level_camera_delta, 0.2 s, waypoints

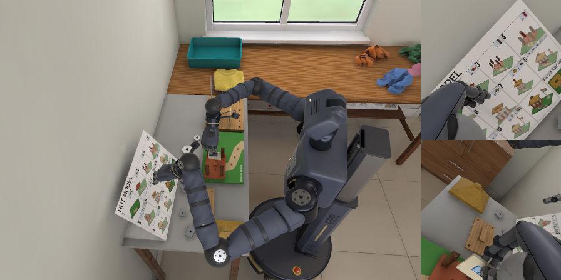R -18 1000 757, 1 100 0, -17 0 -99, 0, tips 15 39 124, 24 54 125, 6 53 125, -10 42 56, -22 42 51. L -194 945 571, 0 100 0, 94 0 -33, 96, tips 15 12 123, 21 -106 124, 4 -106 125, -13 -107 122, -28 -104 102. Base. Camera 1187, -3 77 64, 100 4 0

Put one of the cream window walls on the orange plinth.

R496507478500492500501t500509497i499497498m500495498r500500501l501500501 L500499500 B500500500
